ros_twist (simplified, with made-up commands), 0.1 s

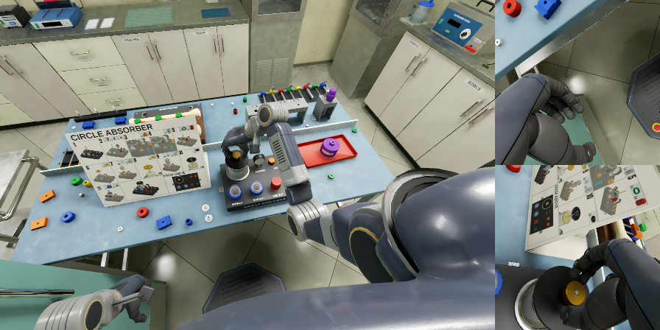R 519 -117 160, 0 0 -100, 54 84 0, 36, tips 15 21 125, 24 72 126, 7 72 125, -10 40 66, -22 39 60. L 157 252 93, -47 0 -88, -88 0 47, 40, tips 15 -19 124, 21 -74 125, 4 -74 126, -12 -75 122, -27 -77 109. Base. Head -18 56. Camera 99 -22 738, 53 -17 -83, -31 -95 0

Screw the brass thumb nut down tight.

right_twist: {linear: {x: 0.005, y: -0.001, z: 0.003}, angular: {x: -0.01, y: 0.00, z: 1.94}}
right_gripper: {position: 0.037}
right_thumb: {thumb_x: 0.000, thumb_y: 0.000, thumb_z: 0.000}
right_index: {index_x: 0.000, index_y: 0.000, index_z: 0.000}
right_middle: {middle_x: 0.000, middle_y: 0.000, middle_z: 0.000}
right_ring: {ring_x: 0.000, ring_y: 0.000, ring_z: 0.000}
right_little: {little_x: 0.000, little_y: 0.000, little_z: 0.000}
left_twist: {linear: {x: 0.000, y: 0.000, z: 0.000}, angular: {x: 0.00, y: 0.00, z: 0.00}}
left_gripper: {position: 0.040}
left_thumb: {thumb_x: 0.000, thumb_y: 0.000, thumb_z: 0.000}
left_index: {index_x: 0.000, index_y: 0.000, index_z: 0.000}
left_middle: {middle_x: 0.000, middle_y: 0.000, middle_z: 0.000}
left_ring: {ring_x: 0.000, ring_y: 0.000, ring_z: 0.000}
left_little: {little_x: 0.000, little_y: 0.000, little_z: 0.000}
cmd_vel: {linear: {x: 0.000, y: 0.000}, angular: {z: 0.00}}
head: {pan: 0.00, tilt: 0.00}
